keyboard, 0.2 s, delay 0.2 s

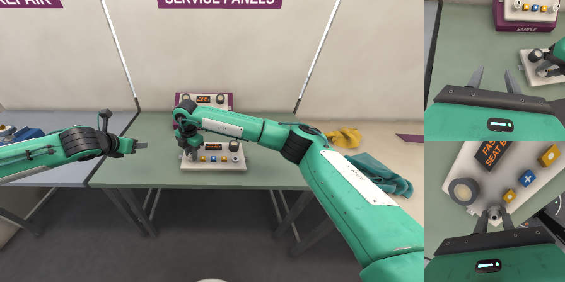R -87 464 455, 0 100 1, 78 0 -63, 30. L -288 390 445, 21 65 73, 96 0 -27, 50. Base. Head 0 40. Camera 516, 0 64 76, 100 0 0

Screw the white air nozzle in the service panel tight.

R> e17 z12
